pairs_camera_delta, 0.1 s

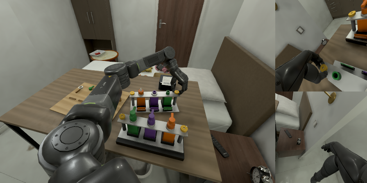R 489 242 1, 3 78 62, 81 -38 45, 96, tips 15 -12 123, 21 106 124, 4 106 125, -13 107 122, -28 104 102. L 235 -2 680, 4 78 62, -79 -36 50, 17, tips 20 -28 124, 23 -65 126, 5 -56 124, -10 -42 56, -22 -42 51. Base. Head 54 37. Camera 1397, -3 -78 -62

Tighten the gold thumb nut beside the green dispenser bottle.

R: position x=-1 y=+0 z=-1 rotation rx=+0.1 ry=+0.0 rz=-0.1 thumb thumb_x=+0 thumb_y=+0 thumb_z=+0 | L: position x=-1 y=+2 z=-2 rotation rx=-0.1 ry=+0.6 rz=+0.7 grip=+1 thumb thumb_x=-2 thumb_y=+1 thumb_z=+0 index index_x=+0 index_y=-1 index_z=+0 middle middle_x=+0 middle_y=-2 middle_z=+0 ring ring_x=+0 ring_y=+1 ring_z=+0 little little_x=+0 little_y=+0 little_z=+0 | base forward=+0 left=+0 turn_left=+0.0
